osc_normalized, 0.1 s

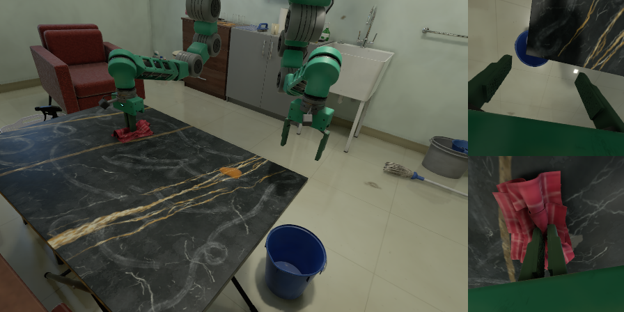R 477 -146 754, 0 1 -100, 7 -100 -1, 7. L 279 429 850, 0 0 -100, 0 -100 0, 104. Base. Camera 958 635 1244, -70 -46 -55, -60 80 9

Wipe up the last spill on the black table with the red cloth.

[-0.011, -0.092, 0.001, 0.000, 0.000, 0.000, 0.92, 0.000, 0.000, 0.000, 0.000, 0.000, 0.000, -1.00, 0.000, 0.000, 0.000]
